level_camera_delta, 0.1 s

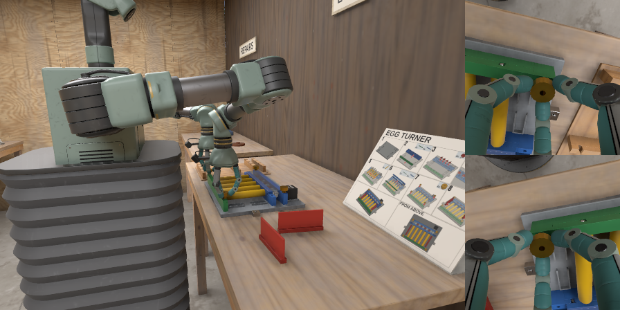R -34 314 901, 0 100 0, 46 0 89, 24, tips 0 -21 147, 17 9 147, -17 10 147. L -107 314 1202, 1 100 -1, -83 1 56, 24, tips 0 21 147, 17 -11 147, -16 -9 147. Base. Camera 387, 0 21 98, 100 2 0

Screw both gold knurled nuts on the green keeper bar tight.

R499501499500573500483t500510496i490495495m512493494 L499501500500572500483t500486495i489508493m511506493 B500500500
